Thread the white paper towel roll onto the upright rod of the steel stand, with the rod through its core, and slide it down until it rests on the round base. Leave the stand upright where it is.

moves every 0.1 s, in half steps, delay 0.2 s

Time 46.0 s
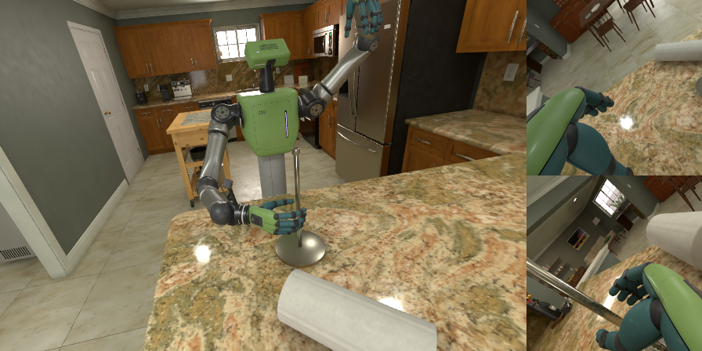C526 R515597402592502540540502408054t515512624i521582625m504582625r487582622l472585609e429617481 L581487484499600500472500596096t515512623i521394624m504394625r487393622l472396602e617494556

R457504459503532514500t500482496i500517496m500518497r500515498l499516492
R463508455503532514500t500483494i500516493m500516495r500515495l499516490
R470514453503532514500t502482491i500514492m500514493r500514493l499518487
R475518451503532516500t500482489i500517488m500516488r500520487l498517485
R484524450505532517500t497485488i500515488m500516488
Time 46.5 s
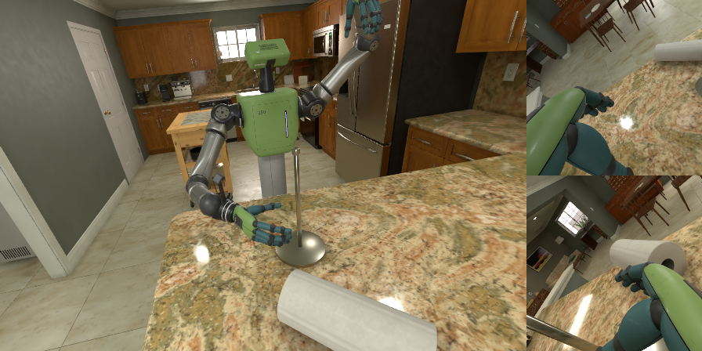C526 R504599391598514513512509401096t515485622i521609622m504610623r487608620l472606601e419614483 L581487484499600500472500596096t515512623i521394624m504394625r487393622l472396602e617494556

R489524449503532514500t499491492i500512491
R491526450503532514500i500506495m500506495r500506495l499504495
R492528450503534516500t501498497l499504495
R493526449503534516500
R493528449505532515500
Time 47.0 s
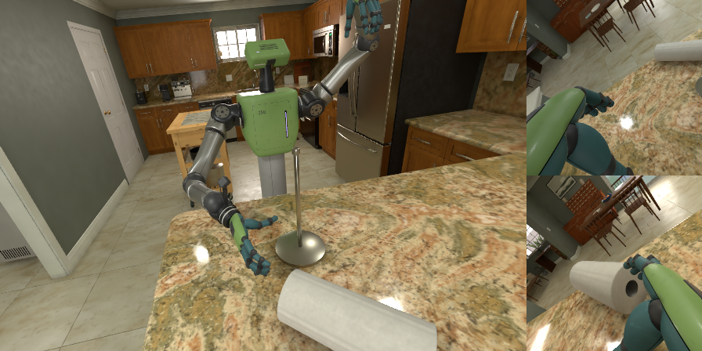C526 R500606376595528484480511403096t514465608i521629608m504630609r487628607l470622587e419610480 L581487484499600500472500596096t515512623i521394624m504394625r487393622l472396602e617494556

R494528451505530515500
R496524458503528514500
R497518467502522511500
R497514478502516507500
R500508489
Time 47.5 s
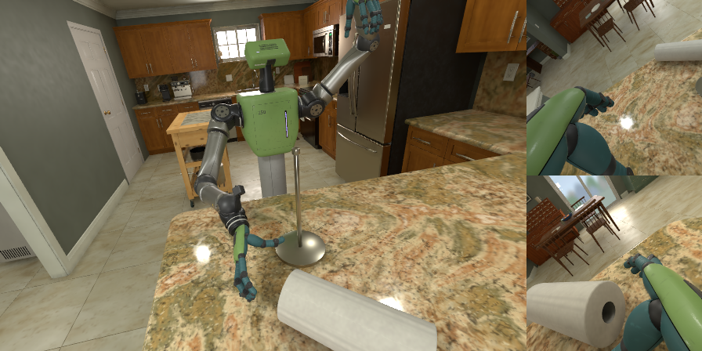C526 R497613362582541460452510413096t515464606i521630607m504630608r487631604l469625584e432612477 L581487484500600500472500596096t515512623i521394624m504394625r487393622l472396602e617494556

R501502496
hold
hold
R508508495
R517518489
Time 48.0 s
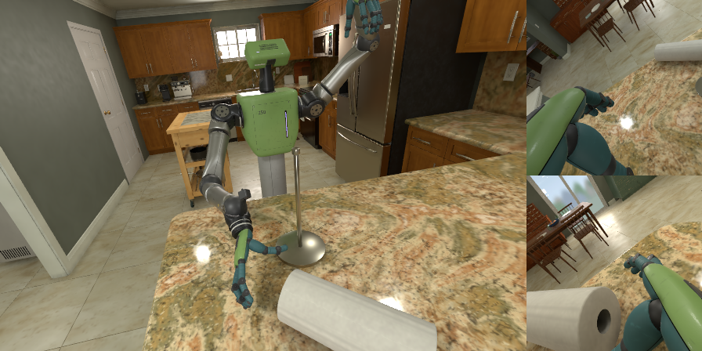C526 R497615358578543454446509416096t515464606i521630607m504630608r487631604l469625584e436612476 L581487484499600500472500596096t515512623i521394624m504394625r487393622l472396602e617494556

R529528479
R540532472500502500500
R548528468
R548518468
R535510474
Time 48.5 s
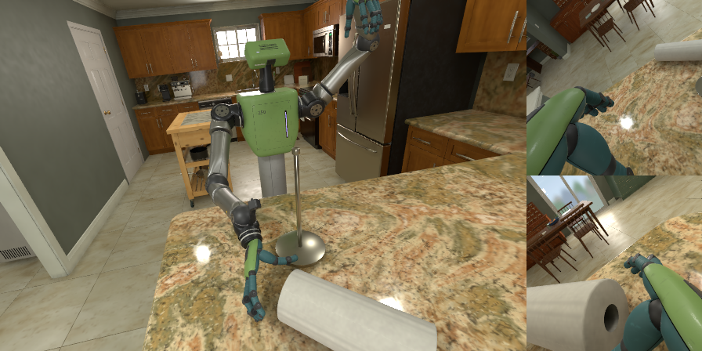C526 R504621353577544454446509417096t515464606i521630607m504630608r487631604l469625584e443610473 L581487484500600500472500596096t515512623i521394624m504394625r487393622l472396602e617494556

R525506484
R512504491
Rt501500501
R500500500
Ri500497503m500497503r500497503l501497504
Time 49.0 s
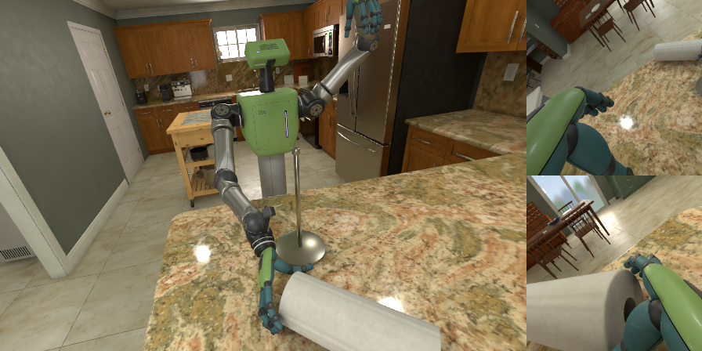C526 R511623348577544454446509417096t515463606i521630607m504630608r487631604l469625584e454604469 L581487484499600500472500596096t515512623i521394624m504394625r487393622l472396602e617494556

Ri500495505m500495505r500494505l502495506
Ri500495505
Ri500494505m500495504r500494505l501495505
Ri500493505m500495504r500495504l501495505
Ri500493505m500495504r500495504l501495504
Ri500493505m500495504r500494504l500496504
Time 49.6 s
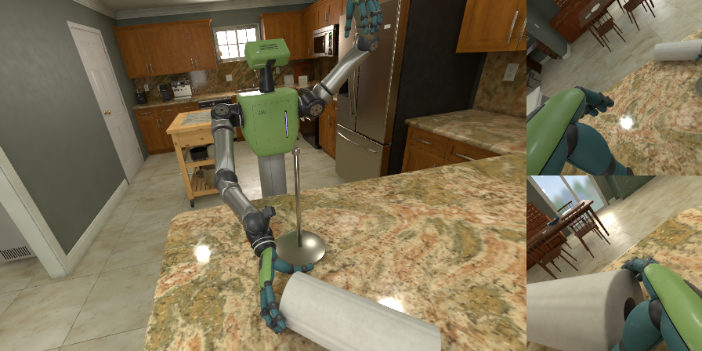C526 R511623348577544454445509417096t516463606i521623613m504624614r487624611l471618591e454604469 L581487484499600500472500596096t515512623i521394624m504394625r487393622l472396602e617494556

Rt499500500i500494504m500495504r500495504l500496504
Ri500499500m500495504r500495504l500496504
Rm500494504r500495503l500495504
Rm500494503r500494504l500496503
Rm500494503r500494503l500494504
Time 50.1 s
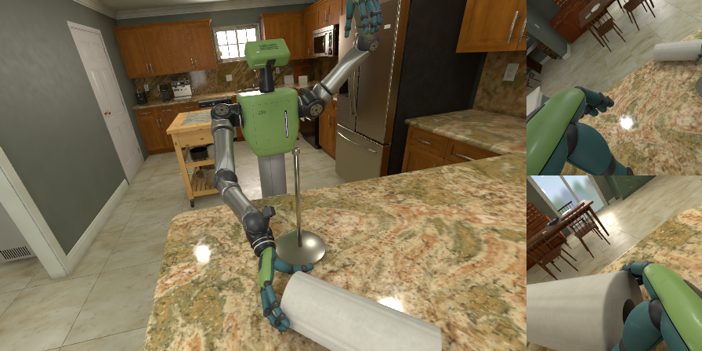C526 R511623348577544454445509417096t515463606i521617618m504617620r487616617l472612597e454604469 L581487484499600500472500596096t515512623i521394624m504394625r487393622l472396602e617494556

Rm500497502r500499500l500493505
Rt500509505i499495502m500497500r500497501l500501499
Rt500518511i499488504m500494500r500496501
Rt501526515i499483506m500490501
Rt500523511m500489502r501494502
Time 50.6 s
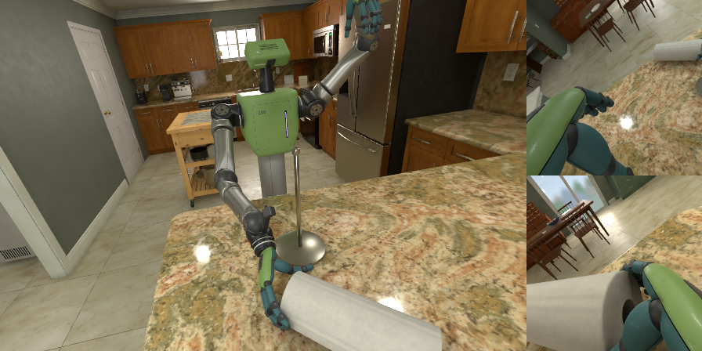C526 R511623348577544454445509417096t515465608i521615618m504612622r487612619l472605602e454604469 L581487484499600500472500596096t515512623i521394624m504394625r487393622l472396602e617494556

Rt499523507i500483506m500483504r501494502l500497502
Rt499521506i500483506m500483504r501495502l500494504
Rt499521506i500483506m500483503r500489503l500494504
Rt498524505i499480506m500481501l500494504
hold
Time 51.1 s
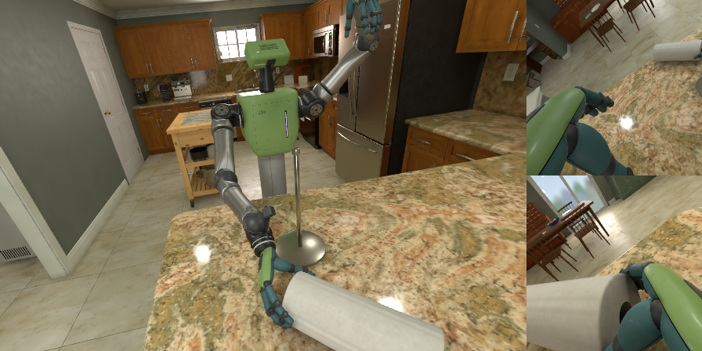C526 R511623348577544454445509417096t516483620i521606623m504605625r488606621l472604602e454605469 L581487484499600500472500596096t515512623i521394624m504394625r487393622l472396602e617494556

Rt497522504r500494501
hold
hold
Rt497519503i500484503m501488500r500496500
R500502500
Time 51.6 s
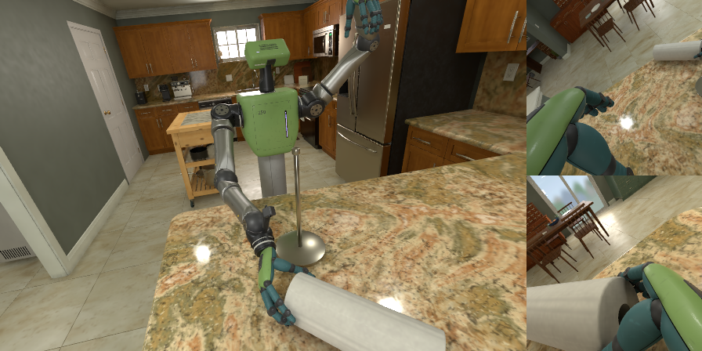C526 R511623348577543453445508417096t516487621i521601625m504599626r488599623l472598606e454605469 L581487484499600500472500596096t515512623i521394624m504394625r487393622l472396602e617494556

R492502504503498499500
R481502506502496501500r500495501
R462502510500494500500
R448502515500492500500e435510508
R437502520500488500500
R430502522500488500500
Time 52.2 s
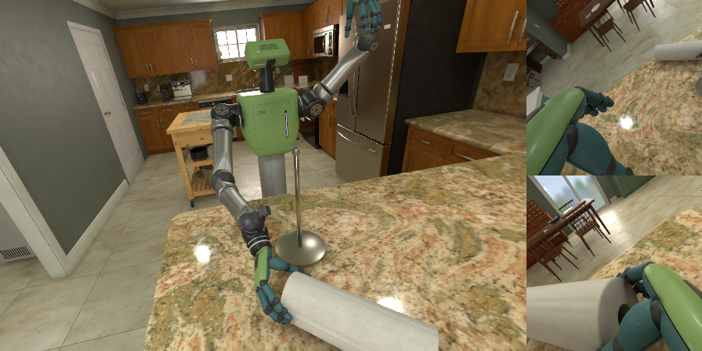C526 R508623350578543456447509416095t516489622i522599626m505599626r488598623l472598606e449606470 L581487484499600500472500596096t515512623i521394624m504394625r487393622l472396602e617494556

R430500522500488500500m499488500
R428502523500488500500
R425502524500486500500
R428502523500486500500
R429500521500488500500m500487501r501495500
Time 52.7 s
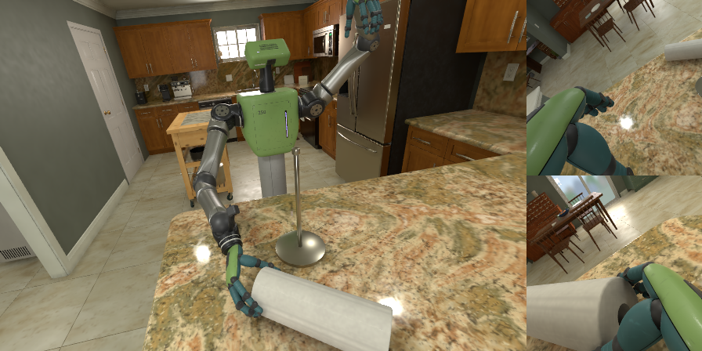C526 R490623356583543464456509411094t517490623i522600626m504599626r487597623l472598606e429608474 L581487484499600500472500596096t515512623i521394624m504394625r487393622l472396602e617494556

R430502522500488500500
R428502523500488500500
R430500522500488500500i499485503m500486500r501494501
R433502520500488500500
R443502517500490500500
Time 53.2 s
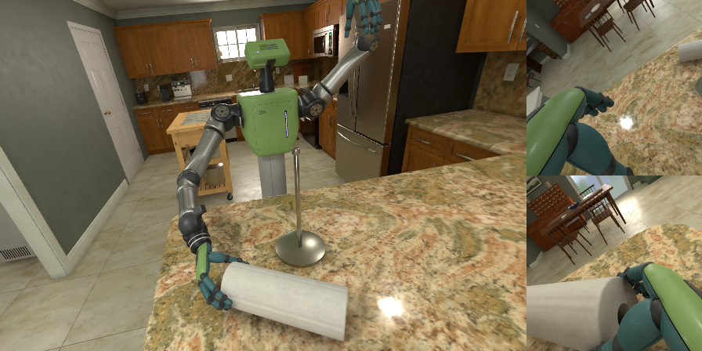C526 R471623362586543474467509406093t517491623i522600626m504598627r487597623l472598606e412605479 L581487484499600500472500596096t515512623i521394624m504394625r487393622l472396602e617494556

R457502512499492502500
R471502509
R485502505500498500500
hold
hold
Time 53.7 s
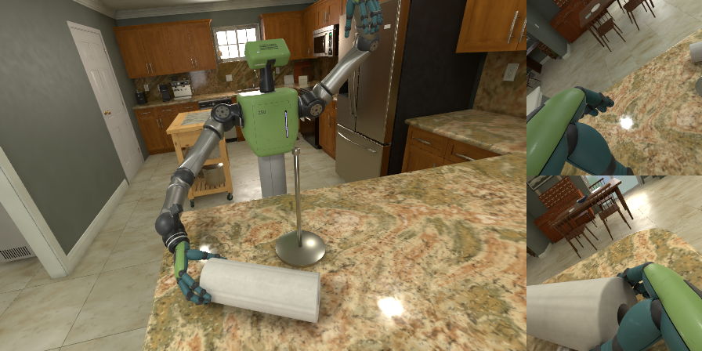C526 R458623367588543481475509404094t518490623i522600626m504598627r487596623l472598606e406605483 L581487484499600500472500596096t515512623i521394624m504394625r487393622l472396602e617494556

hold
Rt497509502i499491502m500493500r501498500
R498502499t500501500i500499500m500499500r500499500l500501500
Rt500499500i500501500m500501500r500501500
Rt499500500i500501500m500502500r500502500l500501499
Rt499499500i500501500m500502500r500502500l500502499
R500500500t499499500i499499500m500502500r500502500l500503499
Rt497494498i499507497m500509497r500510498l500508495
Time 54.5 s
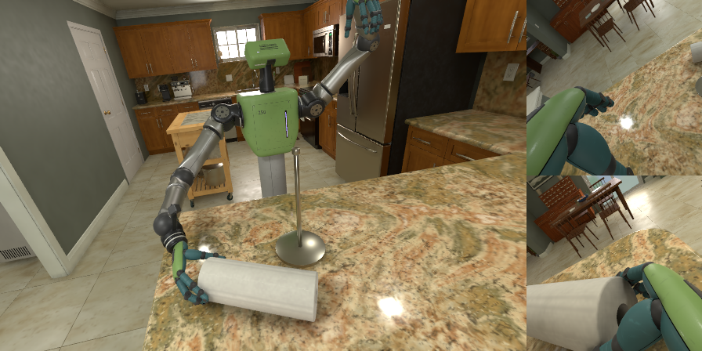C526 R457623367588543481475509404096t520487622i523605624m504600627r487598623l472598605e405605483 L581487484499600500472500596096t515512623i521394624m504394625r487393622l472396602e617494556

Rt496491495i498511493m500513494r501513495l500512492
Rt495488492i497518487m500515491r500520490l500516488
Rt497483486i498518485m500519487r500517489l498517485
Rt496485485i500514488m500517487r500515489l497515485
Rt500492492
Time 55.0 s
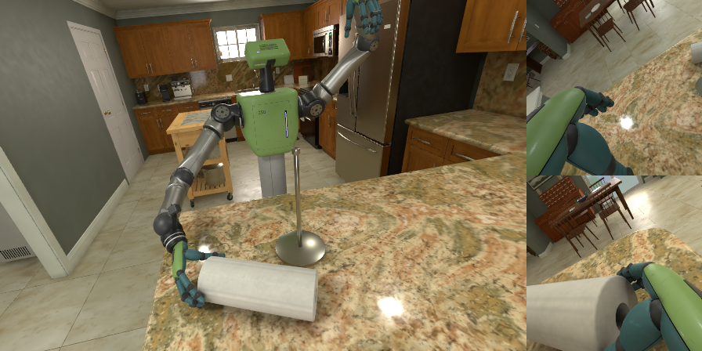C526 R457623367588543481475509404096t516476617i521616618m504613621r488612618l472611598e405605483 L581487484499600500472500596096t515512623i521394624m504394625r487393622l472396602e617494556

Rt501498498r500508493
Ri500501500m500502498
R500496500501500503500
R500488500502500507500t499501501
R500478500502498513500t500501500
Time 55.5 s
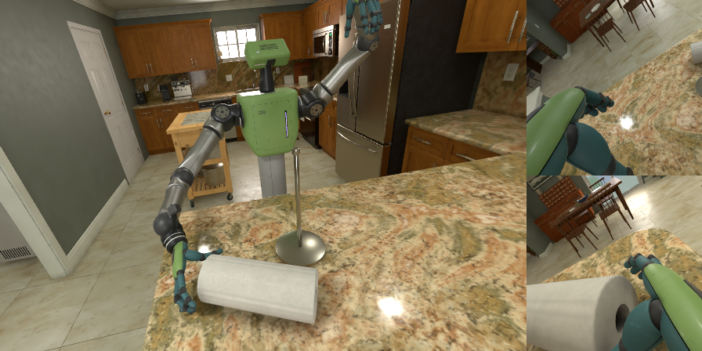C526 R457623367588543481475509404096t515463606i521630607m504630608r487629605l469625583e405605483 L581487484499600500472500596096t515512623i521394624m504394625r487393622l472396602e617494556

R500466500505498521500
R500454500505498527500
R503446499505498532500
R507446498507500534500e495446473
R512444496506500536500e505444468
